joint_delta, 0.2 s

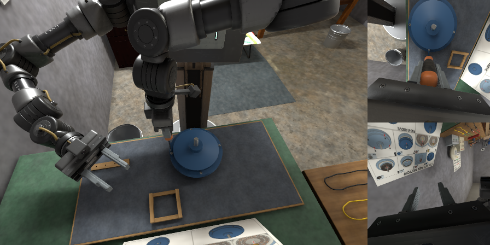R joints 69 58 -83 108 0 12 75, 602 -167 275, 47 88 -6, -88 47 0, 46. L joints 115 -10 -104 93 -70 24 111, 438 -73 219, -1 -1 -100, 99 12 -1, 29. Torso joints 774. Base. Camera 736 9 672, -58 -6 -81, -5 100 -4

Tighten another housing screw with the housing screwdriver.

L500500501498499501503471 B500500500
